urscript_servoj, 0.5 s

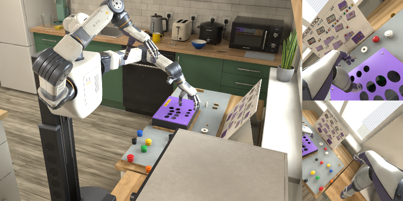R joints 143 40 -86 100 110 -94 51, 419 -119 519, 0 0 -100, 97 26 0, 96, tips 15 -12 123, 21 106 124, 4 106 125, -13 107 122, -28 104 102. L joints 82 67 -85 112 61 -63 45, 561 294 125, 0 3 -100, -99 12 0, 70, tips 15 -5 125, 24 -91 126, 6 -89 126, -10 -40 66, -21 -39 60. Torso joints 700. Camera 795 -1181 897, -26 85 -45, 95 31 2
servoj([2.4936, 0.6950, -1.5017, 1.7432, 1.9148, -1.6464, 0.8867]) # right
rq_move(0) # right
set_thumb([0.015, -0.012, 0.123]) # right
set_index([0.021, 0.106, 0.124]) # right
set_middle([0.004, 0.106, 0.125]) # right
set_ring([-0.013, 0.107, 0.122]) # right
set_little([-0.028, 0.104, 0.102]) # right
servoj([1.4396, 1.1659, -1.4759, 1.9621, 1.0588, -1.0947, 0.7773]) # left
rq_move(68) # left
set_thumb([0.015, -0.005, 0.125]) # left
set_index([0.024, -0.091, 0.126]) # left
set_middle([0.006, -0.089, 0.126]) # left
set_ring([-0.010, -0.040, 0.066]) # left
set_little([-0.021, -0.039, 0.060]) # left
set_torso([0.700])

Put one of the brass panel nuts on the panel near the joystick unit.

servoj([1.4361, 0.8460, -1.5001, 1.8423, 1.0289, -1.0824, 0.7717]) # left
rq_move(159) # left
set_thumb([0.015, -0.019, 0.125]) # left
set_index([0.024, -0.072, 0.126]) # left
set_middle([0.006, -0.072, 0.126]) # left
set_little([-0.021, -0.039, 0.059]) # left
